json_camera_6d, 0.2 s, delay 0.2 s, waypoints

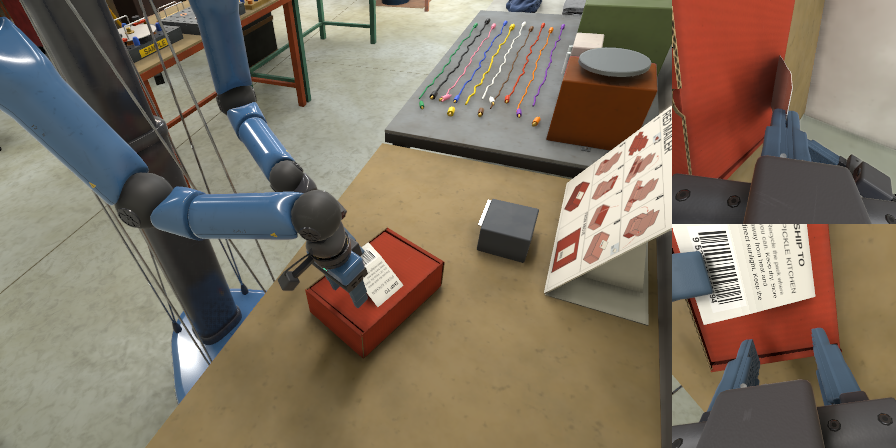R 24 125 796, 24 62 75, 68 45 -58, 51. L 40 59 860, 66 71 -25, 20 -48 -85, 0. Base. Camera 763, -9 -74 -67
{"right": {"position": [0.024, 0.125, 0.796], "rotation": [0.694, -0.648, 0.313, 0.679, 0.447, -0.582], "gripper": 0.051}, "left": {"position": [0.040, 0.059, 0.860], "rotation": [0.727, -0.510, 0.460, 0.203, -0.480, -0.853], "gripper": 0.000}, "base": [0.000, 0.000, 0.000]}

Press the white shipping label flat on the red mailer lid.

{"right": {"position": [0.045, 0.116, 0.813], "rotation": [0.694, -0.648, 0.314, 0.680, 0.446, -0.582], "gripper": 0.051}, "left": {"position": [0.034, 0.074, 0.884], "rotation": [0.728, -0.509, 0.460, 0.204, -0.479, -0.854], "gripper": 0.000}, "base": [0.000, 0.000, 0.000]}
